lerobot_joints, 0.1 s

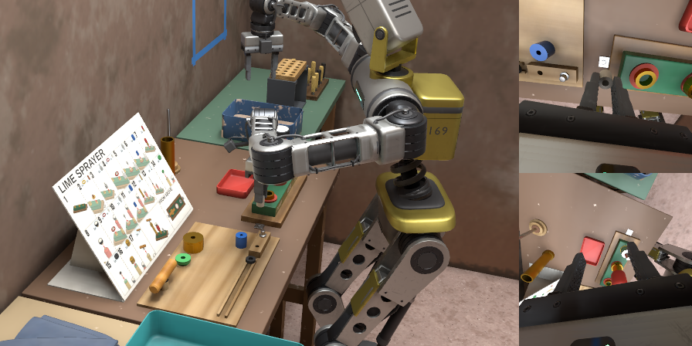R joints 109 78 -84 119 -74 110 121, 334 -335 292, 0 0 -100, -97 -23 0, 64. L joints 85 19 -98 111 82 -83 -112, 341 14 94, 0 0 -100, -42 -91 0, 19. Torso joints 396. Base. Camera 444 1630 1021, -5 -88 -47, -100 4 4
{"right_j1.pos": 109.2, "right_j2.pos": 77.7, "right_j3.pos": -83.8, "right_j4.pos": 118.9, "right_j5.pos": -73.8, "right_j6.pos": 109.5, "right_j7.pos": 120.7, "right_grip.pos": 58, "left_j1.pos": 84.5, "left_j2.pos": 18.7, "left_j3.pos": -97.7, "left_j4.pos": 111.0, "left_j5.pos": 81.8, "left_j6.pos": -83.2, "left_j7.pos": -111.6, "left_grip.pos": 18, "t1.pos": 396.3, "forward.pos": 0.0, "left.pos": 0.0, "turn_left.pos": 0.0}

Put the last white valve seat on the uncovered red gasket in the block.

{"right_j1.pos": 109.1, "right_j2.pos": 77.8, "right_j3.pos": -83.9, "right_j4.pos": 118.9, "right_j5.pos": -73.8, "right_j6.pos": 109.5, "right_j7.pos": 120.7, "right_grip.pos": 58, "left_j1.pos": 85.9, "left_j2.pos": 11.0, "left_j3.pos": -96.8, "left_j4.pos": 108.0, "left_j5.pos": 83.8, "left_j6.pos": -84.1, "left_j7.pos": -107.1, "left_grip.pos": 12, "t1.pos": 396.7, "forward.pos": -0.1, "left.pos": 0.0, "turn_left.pos": 0.0}
